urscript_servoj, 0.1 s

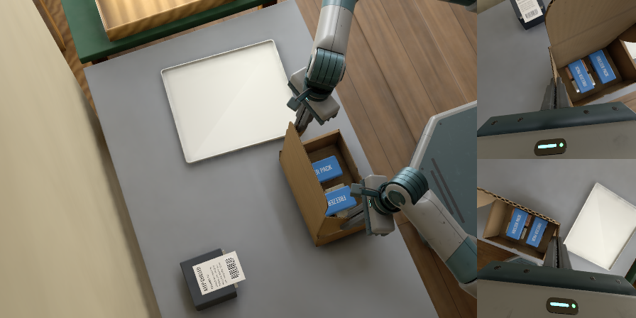R joints 108 26 -86 82 -84 95 41, 706 -127 206, 20 4 -98, 27 -96 2, 2. L joints 96 33 -74 101 -101 93 50, 692 136 167, 39 -9 -92, -27 -96 -2, 3. Torso joints 520. Base. Camera 1026 498 1850, -8 -34 -94, -94 34 -4
servoj([1.8781, 0.4519, -1.5095, 1.4286, -1.4733, 1.6574, 0.7140]) # right
rq_move(250) # right
servoj([1.6727, 0.5794, -1.2991, 1.7559, -1.7639, 1.6299, 0.8680]) # left
rq_move(250) # left
set_torso([0.520])
set_base([0.000, 0.000, 0.0000])

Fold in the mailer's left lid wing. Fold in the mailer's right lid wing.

servoj([1.8898, 0.4640, -1.5283, 1.5419, -1.5310, 1.6242, 1.0209]) # right
rq_move(248) # right
servoj([1.6744, 0.5441, -1.3258, 1.8373, -1.8631, 1.6707, 1.1697]) # left
rq_move(248) # left
set_base([0.000, 0.000, -0.0001])
